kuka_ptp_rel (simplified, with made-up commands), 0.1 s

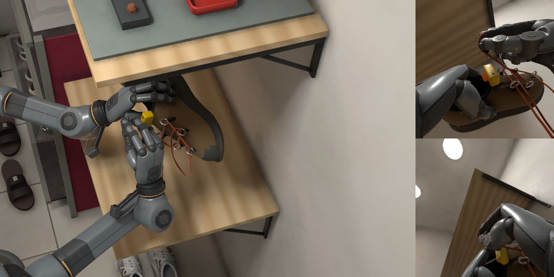R joints 25 25 -25 77 3 75 89, 552 -109 344, -15 92 37, 28 -32 90, 1, tips 17 37 123, 24 54 125, 6 54 124, -14 42 56. L joints 29 15 -39 88 -95 -34 119, 655 -58 304, 94 -29 -18, -19 -1 -98, 58, tips 17 -9 124, 27 -81 125, 6 -85 125, -16 -88 121. Torso joints 653. Camera 324 -1005 1558, 25 53 -81, 93 -36 5

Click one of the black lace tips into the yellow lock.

R: PTP_REL {A1 0.21, A2 -0.10, A3 -0.04, A4 -0.25, A5 -0.01, A6 0.23, A7 -0.13}
R: GRIP(0.0)
L: GRIP(42.7)
